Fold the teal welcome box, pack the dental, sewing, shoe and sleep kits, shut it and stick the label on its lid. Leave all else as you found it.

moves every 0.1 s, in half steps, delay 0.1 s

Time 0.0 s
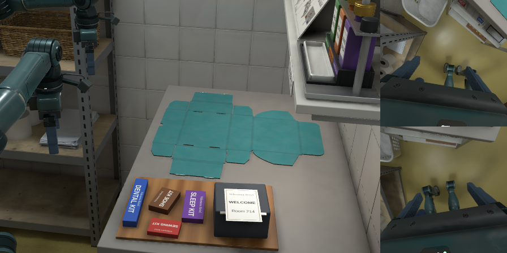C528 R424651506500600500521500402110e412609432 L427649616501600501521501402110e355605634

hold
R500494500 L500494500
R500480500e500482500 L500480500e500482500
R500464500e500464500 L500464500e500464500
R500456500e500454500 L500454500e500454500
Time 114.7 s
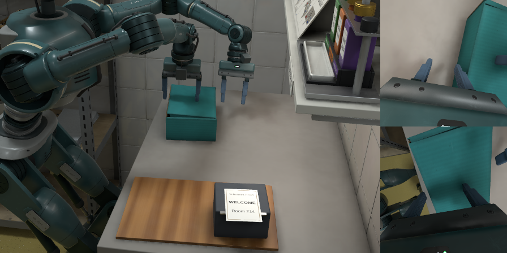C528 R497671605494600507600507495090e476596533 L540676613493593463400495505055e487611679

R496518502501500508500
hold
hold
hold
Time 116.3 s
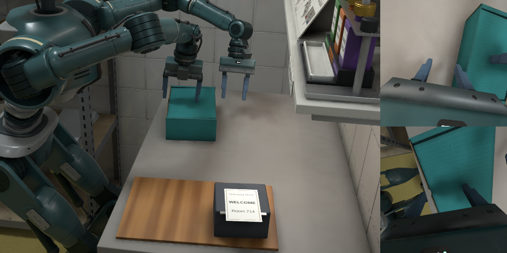C528 R497667605491599507599509495090e476592534 L541670613493593463400495505055e487606680

R499450502e501458498 L500452500e500456500
R500458500e500458500 L500460500e500456500
R500460500e500460500 L500460500e500458500
R500462500e500462500 L500462500e500460500
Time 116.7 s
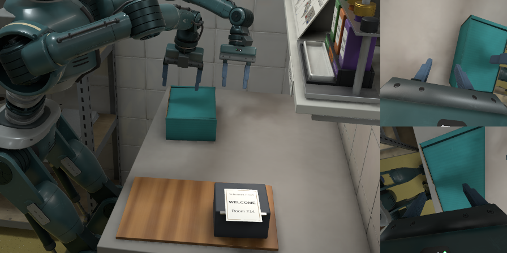C528 R497656605490599508599510495090e476583533 L540659613493593463400495505055e487596680

R500462500e500462500 L500462500e500462500
R500466500e502464501 L500468500e500464500
R500478500e503470503 L500480500e503470500
hold
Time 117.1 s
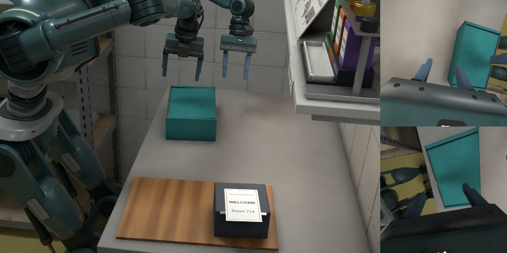C528 R497650605490599508599510495090e477576533 L540653613493593463400495505055e487589679

hold
hold
hold
hold
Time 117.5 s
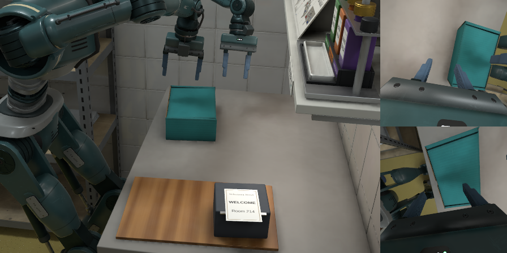C528 R497650605490599508599510495090e477575534 L540654613493593463400495505055e487589679

R496504483514522502464
R492510467529542504500
R491512455537552503500e488498386
R494510455539552504500e479498389
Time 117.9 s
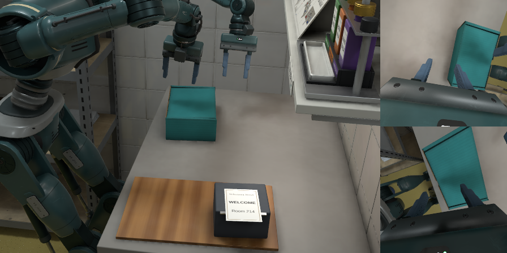C528 R496652600493596526595514473070e476575518 L541654613493593463400495505055e487589679

R498508453537552506500
R502506449536550505500
R507502440536552505500
R514496435537552503500e449502403 L493500499501500498460
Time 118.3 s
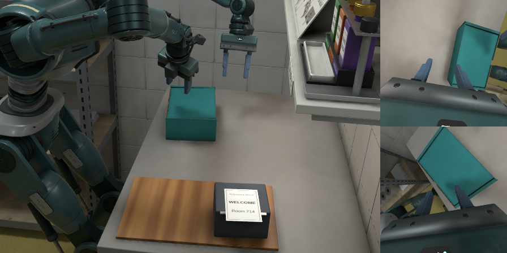C528 R496653589505586551579528445054e469576496 L541654613493593463400495505055e487589679

R519494432537552503500e444500412 L458502503510502498460
R521494430534550503500e443508419 L418506506520502496460
R523492419534550503500e432534407 L397508506525502495460
R527488407534548503500e416564395 L394508506527504497466
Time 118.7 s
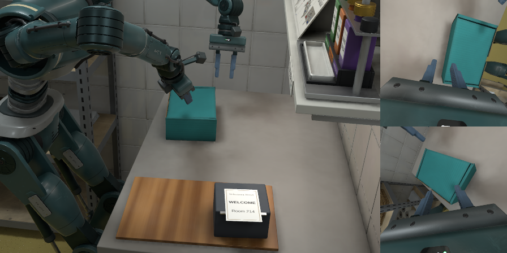C528 R501651571529568567551549429054e456579477 L524655614496597476400497506021e483583684

R531490400533548505500e407580403 L397506506527504497500
R534490397533548505500e399584418 L396508507528504495500
R532490396531546503500e401572438 L396508507527504494500
R531492394531546503500e406546453 L401508507525502495500
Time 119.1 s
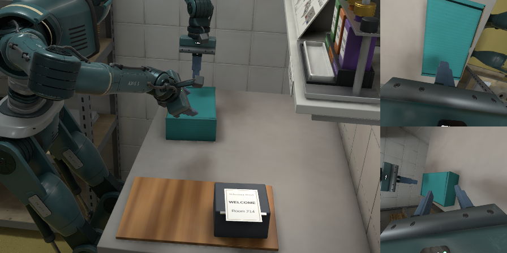C528 R507649552548554569528565429054e435595459 L505656615500600493400500508000e480575684

R527494396530542502500 L438504504
R524496393526538501500
R522498392524536503500 L499502502502500501500
R521496394524536503500
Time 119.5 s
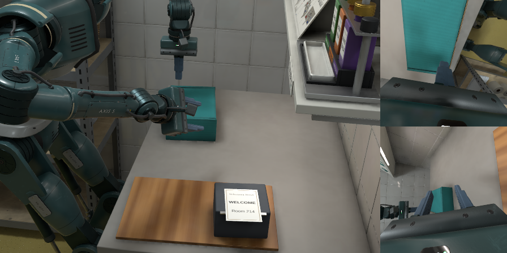C528 R513648527568541561505581441054e417602454 L497657616501600500400501508000e480572683

R519498392524536503500
R518496397523534501500
R513500418517526502500
R507502443511518502500
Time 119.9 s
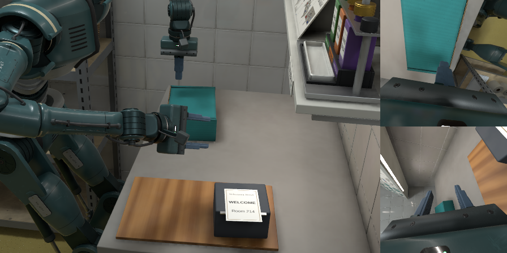C528 R515648509579534551493588453054e406607453 L497657615501600500400501508000e480572682

R505500457510514501500
R504500459510514501500
R503502460510512501500
R502502464507510501500
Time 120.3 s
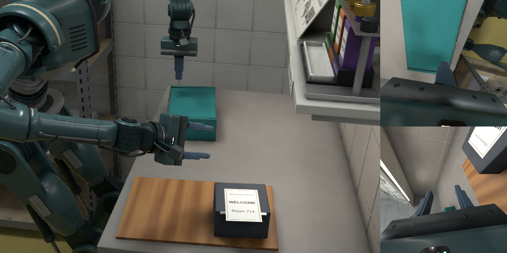C528 R516648500583531546488591460054e402607453 L497657615501600500400501508000e480572682

R502502470506510500500e487510502
R502502473506508500500e487514502
R499504473507508501500e485516503
R501502472506508500500e489512501
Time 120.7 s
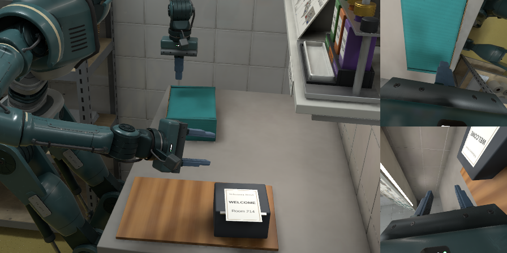C528 R516648494586529542485592465054e400609453 L497657615501600500400501508000e480572682

R501504472506508500500e489512501 L500500500
R501500472506508500500e490510502
R500504460509512502500e485512503
R501504440511518502500e480520504
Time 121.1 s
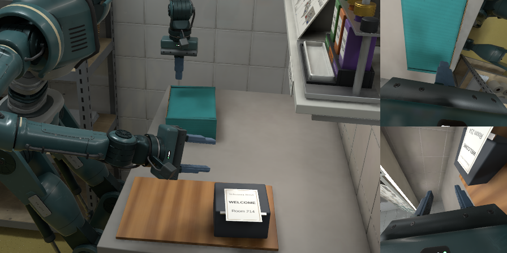C528 R516649487588528537483594470054e397612454 L497657615501600500400501508000e480572682

R502506422514522502500
R502508409518526500500
R503510399520530501500e481538510
R507522403519528503500e490546512
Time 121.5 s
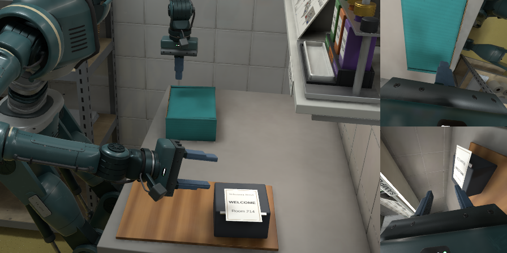C528 R517651465594525522477597488054e392618455 L497657615501600500400501508000e480572682

R514534420516524500500
R514528451510514501500
R507514482
hold
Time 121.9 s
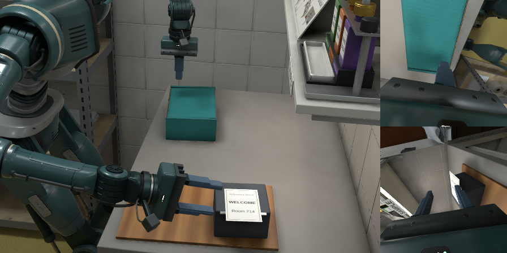C528 R519656457596525516476597496054e394625457 L497657615501600500400501508000e480572682

hold
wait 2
R499498502 L498500499
R497498500 L497498497
hold
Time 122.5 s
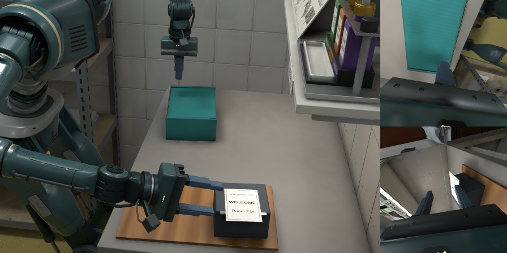C528 R519656457596525516476597496054e393624457 L497657615501600500400501508000e480572682

hold
hold
R507520498500502500500
R514540496e512550516
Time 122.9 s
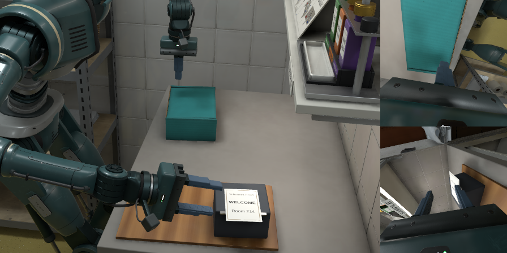C528 R519658457596525515476597496054e394626457 L496656615501600500400501508000e480572682

R524546497
R531540501
R541522504
R544508507
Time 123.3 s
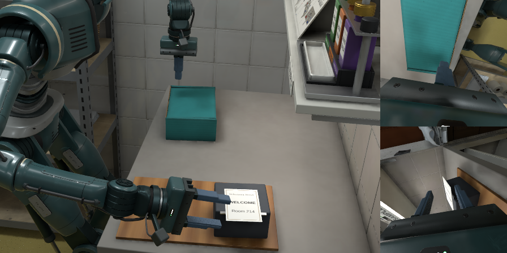C528 R527665457596524515476597496054e400635460 L496656615501600500400501508000e480572682

R530500505
R511500502
hold
hold
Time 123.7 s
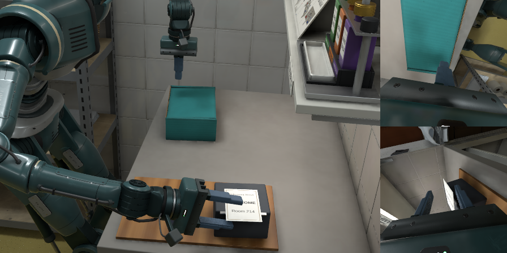C528 R530665457596525515476597496054e404636461 L496656615501600500400501508000e480572682

R498500499500500500460
R498500499500500500460
R500500500500500500460
R500500500500500500460
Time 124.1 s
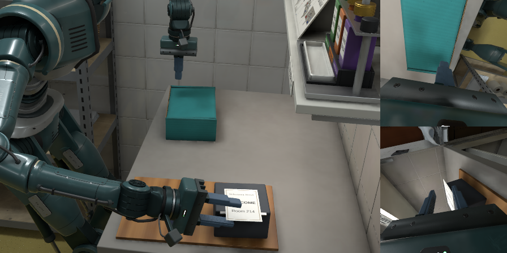C528 R530665457596525515476597496027e404636461 L496656615501600500400501508000e480572682

hold
hold
hold
hold
